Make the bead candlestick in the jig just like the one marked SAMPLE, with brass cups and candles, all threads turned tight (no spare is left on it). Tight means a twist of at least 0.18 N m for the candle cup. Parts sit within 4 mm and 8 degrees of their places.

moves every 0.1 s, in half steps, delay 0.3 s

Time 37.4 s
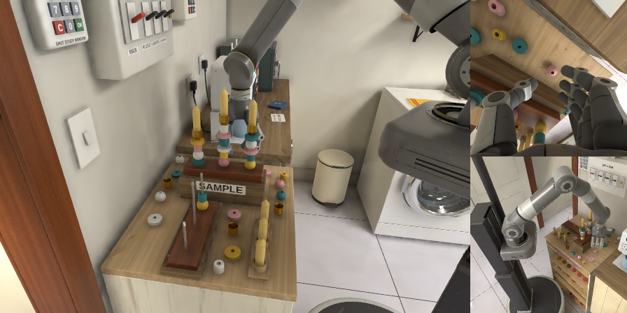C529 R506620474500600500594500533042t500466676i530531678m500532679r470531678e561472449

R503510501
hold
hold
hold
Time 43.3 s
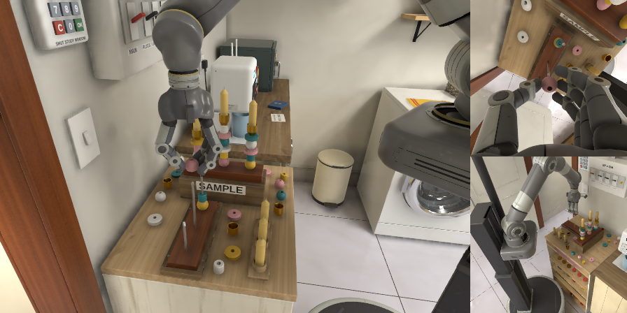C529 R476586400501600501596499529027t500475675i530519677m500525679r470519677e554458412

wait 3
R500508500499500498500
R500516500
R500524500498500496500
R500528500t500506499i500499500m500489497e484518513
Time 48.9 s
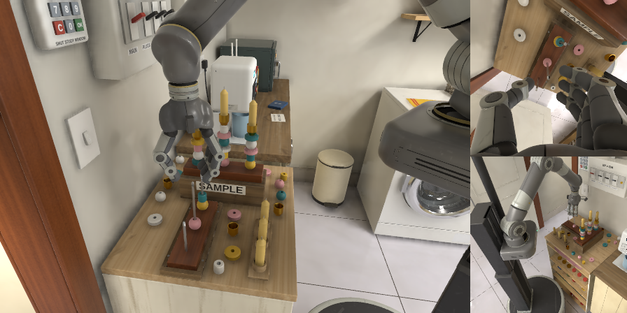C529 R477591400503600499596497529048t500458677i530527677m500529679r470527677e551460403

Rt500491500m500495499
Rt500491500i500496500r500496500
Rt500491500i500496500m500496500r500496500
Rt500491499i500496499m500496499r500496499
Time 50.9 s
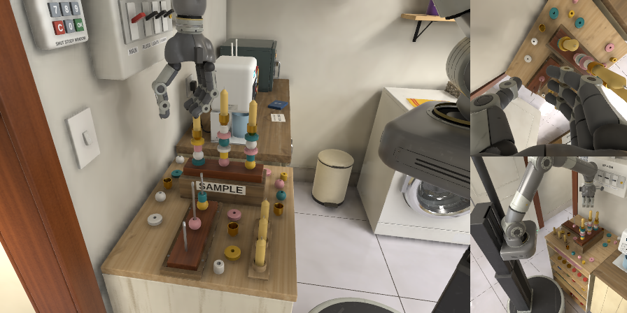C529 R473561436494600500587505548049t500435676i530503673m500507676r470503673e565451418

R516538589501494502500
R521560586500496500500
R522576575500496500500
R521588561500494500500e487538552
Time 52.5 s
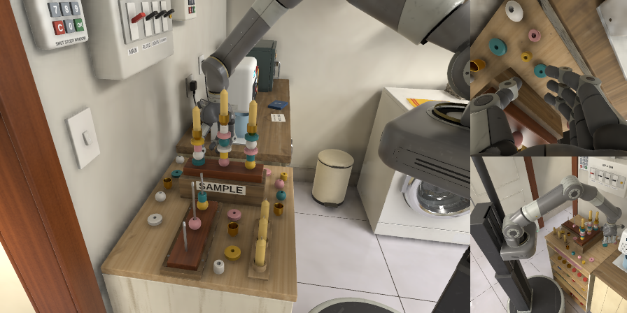C529 R486626484497600496575504566048t500435676i530502672m500506675r470502672e551489453

R500504500
hold
hold
hold
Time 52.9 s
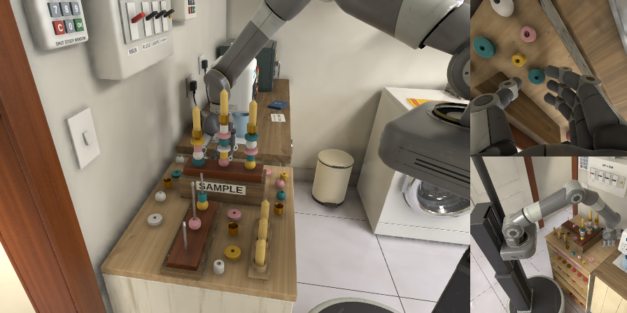C529 R487630485496600497575505566048t500435676i530502672m500506675r470502672e550491453

hold
R500506500
R500514500
R502524499
R500528500
R500524500
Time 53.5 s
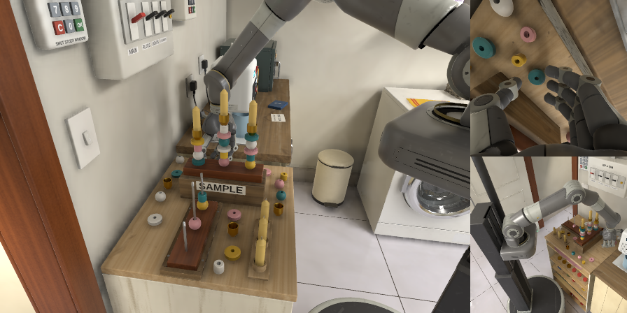C529 R486631485496600497575505566048t500435676i530502672m500506675r470502672e550493454

R500518500
R500510500
R500504500
hold
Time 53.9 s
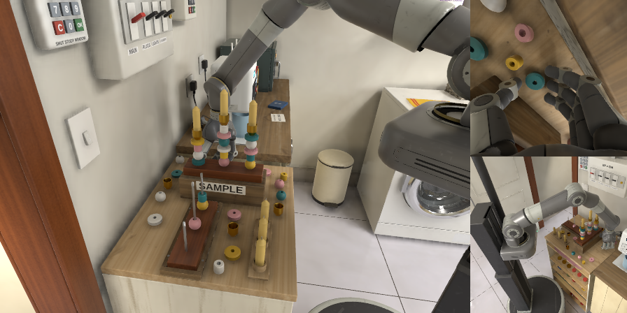C529 R487637484497600497575505566048t500435676i530502672m500506675r470502672e549496454

hold
Rt500509501m500498499
hold
Rt500509501
Rt500509500
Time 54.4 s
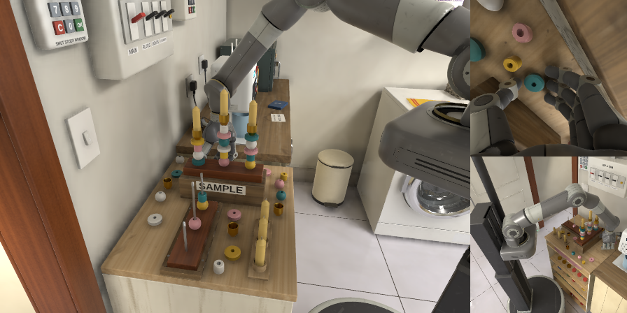C529 R486638485496600497575505566044t500438676i530502672m500505675r470502672e549497454

Rt500510500
hold
Rm500499499
Rt500505500m500497498
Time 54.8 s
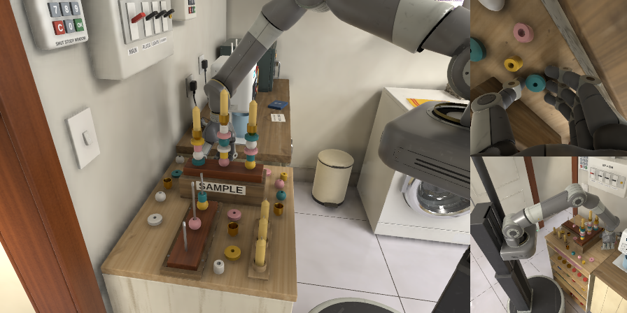C529 R486638484496600497575505566038t500444677i530502672m500505674r470502672e549497454

Rt500504500m500496498
hold
hold
hold
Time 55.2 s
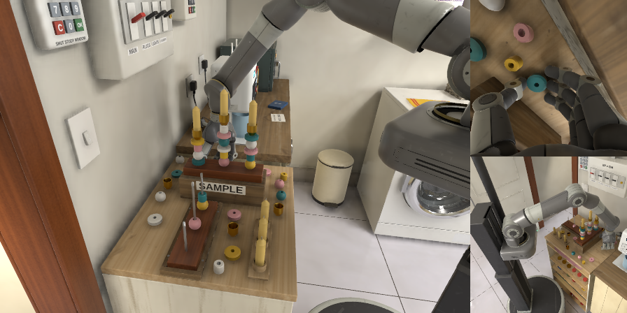C529 R486637484496600497575505566037t500446677i530502672m500505674r470502672e549497454

R503500501
R503496501
R500492500
R498490501m500496498
R500484500
R498460496500502500500
R494430494500504500500
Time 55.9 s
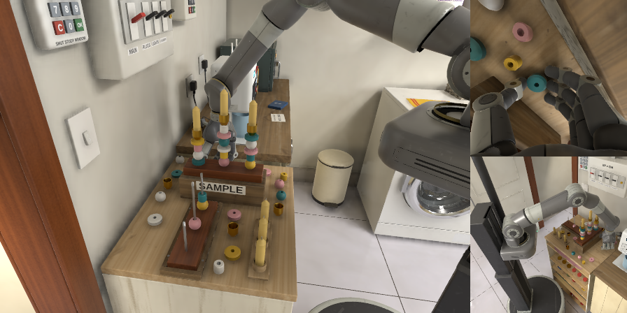C529 R486636484496600497575505566037t500446677i530502672m500506674r470502672e549496454

R491406491500506500500
R488394486499508498500e520434473
R486390483501510497500e521436471
R483390482502510499500e520440466
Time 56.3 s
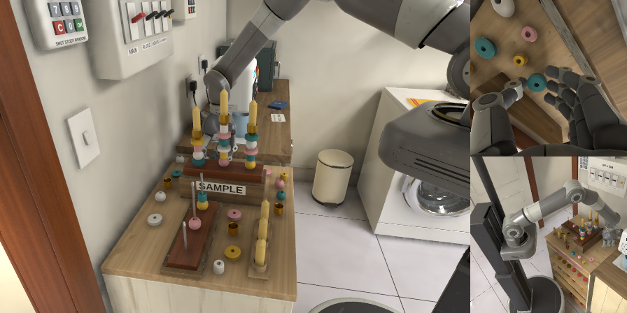C529 R486625484496600497576505564036t500446677i530502672m500505674r470502672e551485450

R484390479499510498500
R485390476499508498500
R481392474500508500500
R482394467499510498500
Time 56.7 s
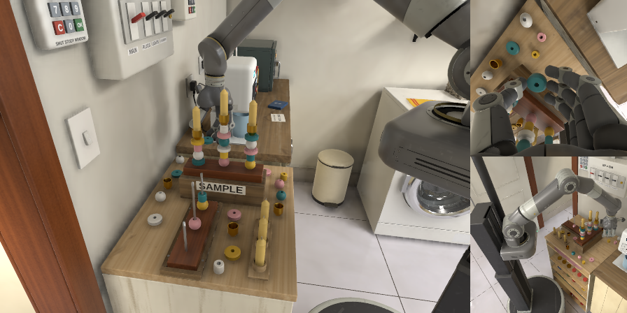C529 R482600480496600499581504559036t500446677i530502672m500505674r470502672e556471443

R482398458499510498500
R481406447499508498500
R482422433499506498500
R485440422501506497500
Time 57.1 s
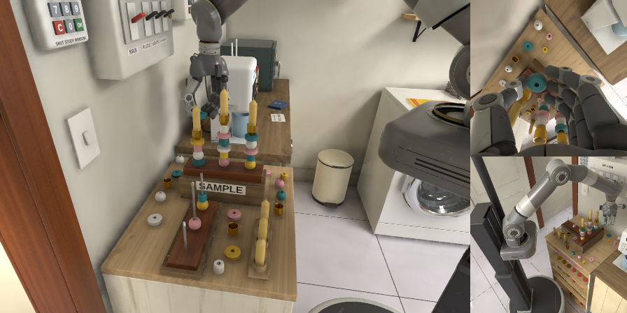C529 R479576473496600499585504553036t500446677i530502672m500505674r470502672e561461434

R488462409501506497500
R489480399501504497500
R494502392501504497500
R498520390501504497500e499490464
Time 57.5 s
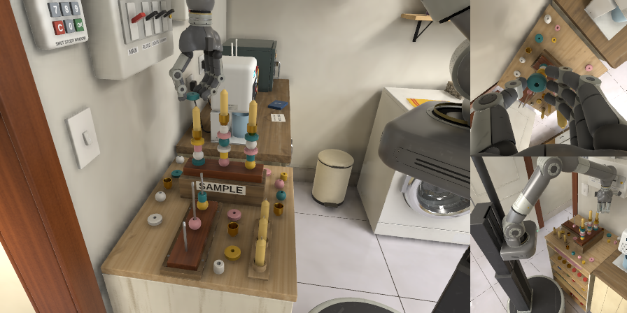C529 R475560457496600500588503548036t500446677i530502672m500505674r470502672e563454423

R502534394
R504542398498504496500
R505550400500506496500
R507556403501504497500
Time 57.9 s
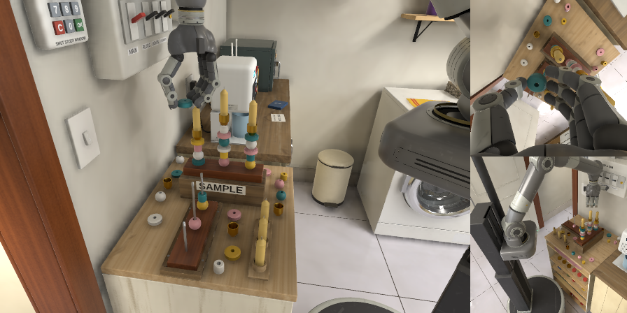C529 R474563430498600501589501545036t500446677i530502672m500505674r470502672e563451414

R511560406499504498500
R512560407499506498500
R511564410501506497500
R509564411501504497500
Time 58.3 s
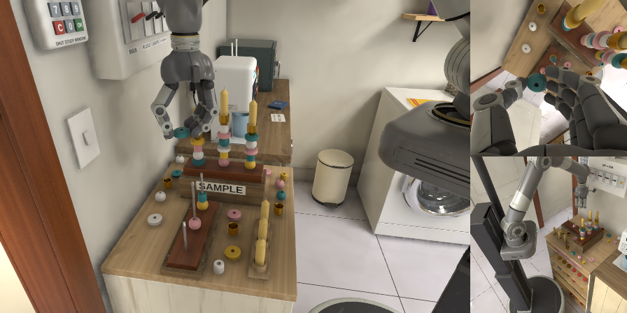C529 R475574411501600501591499542036t500446677i530502672m500505674r470502672e558453406

R509560420500504500500
R510550434500504500500
R507534458
R503520480
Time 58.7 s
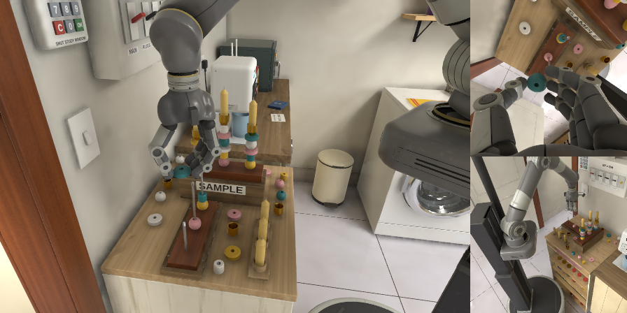C529 R478588391503600501592497538036t500446677i530502672m500505674r470502672e552458397

R502508495
R502502499
hold
R500500500
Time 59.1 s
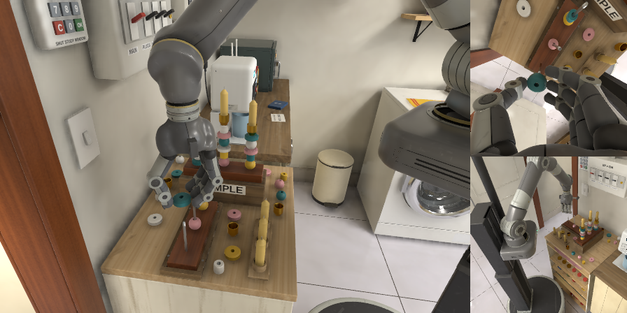C529 R479595383503600501593497537036t500446677i530502672m500505674r470502672e550460394

hold
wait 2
R500510500
R502520499499502503500
R502532499498502505500e490510507
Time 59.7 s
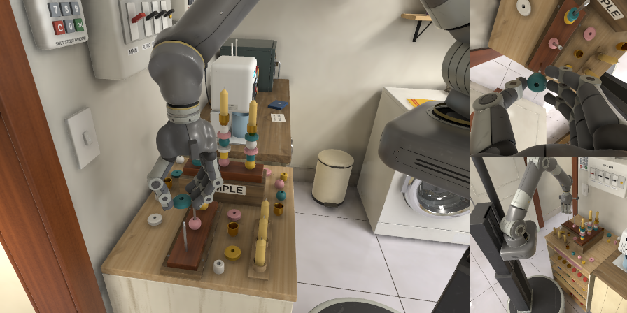C529 R479595383503600501593497537036t500446677i530502672m500505674r470502672e550461394

R503540501498500505500
R501536502498500505500
R500528500
R502522499e492510486
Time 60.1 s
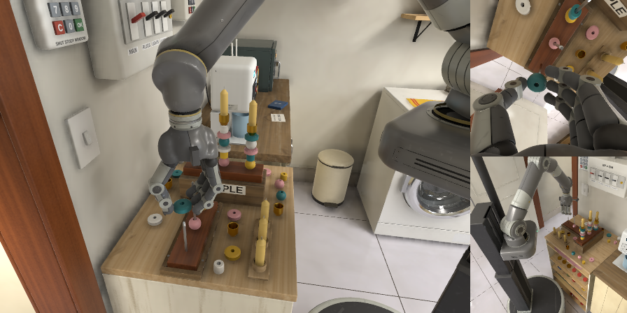C529 R479601382501600500593499536036t500446677i530502672m500505674r470502672e547463395

R500518500e494508480
R500518500e492510486
R500522500e491512487
R502536499e484520483
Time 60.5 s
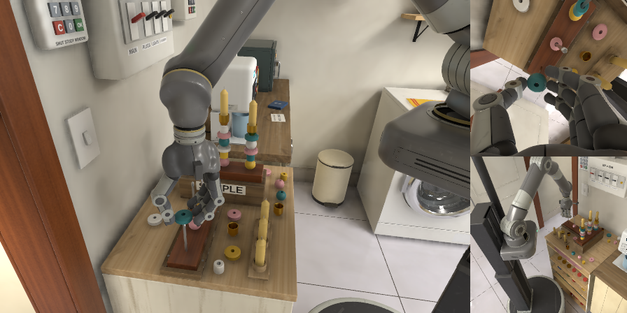C529 R479607382499600500593501536036t500446677i530502672m500505674r470502672e545465393

R500548500e479528486
R500560500e473536480
R501566502e473540480
R500558500
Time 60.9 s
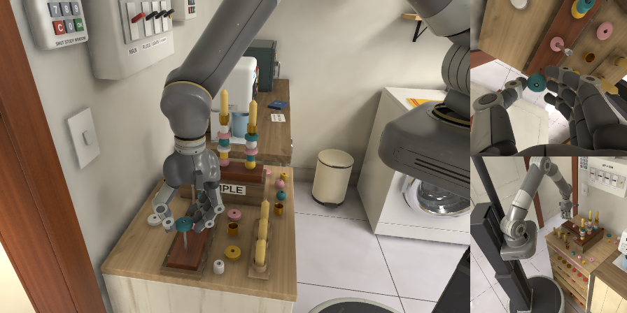C529 R479616382499600500593501536036t500446677i530502672m500505674r470502672e542470390

R501544502
R501524502
R503510501
R500502500
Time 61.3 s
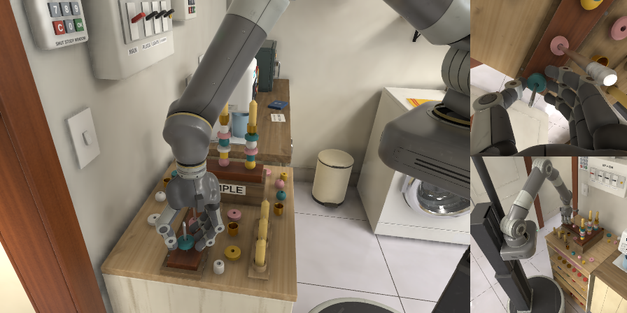C529 R479629382499600500593501536036t500446677i530502672m500505674r470502672e536478387

hold
hold
Rt500492499m500505502
hold
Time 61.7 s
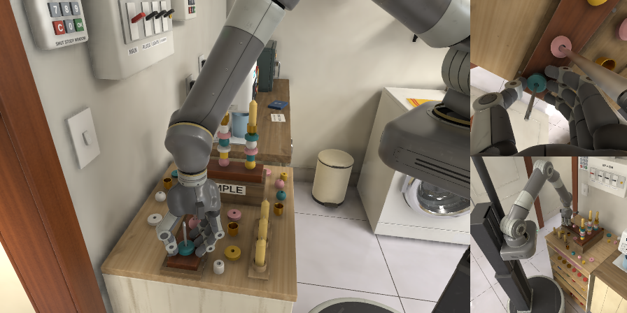C529 R479630382499600500593501536036t500446677i530502672m500506674r470502672e536479387

Rt500492499m500505502
Rt500492499m500505502
Rm500505502
Rt500495500
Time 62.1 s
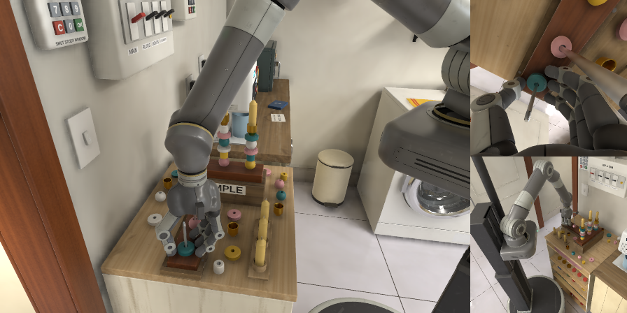C529 R479630382499600500593501536048t500439676i530502672m500510676r470502672e536479387

Rm500504502
Rt500498500m500504502
Rt500498500m500505502
Rt500498500m500505502
hold
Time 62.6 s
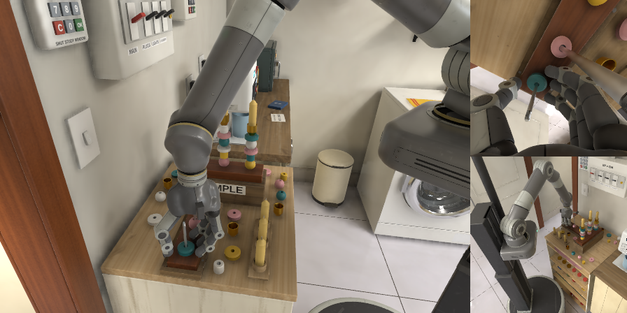C529 R479630382499600500593501536058t500432676i530502672m500514678r470502672e536479387

hold
R503488501t500514500i500526506m500514501r500526506
R503468501t500518500
R500438500t500517500
R500414500t500512500m500504499r500509501
R498404501t500512500
R500404504t500512500
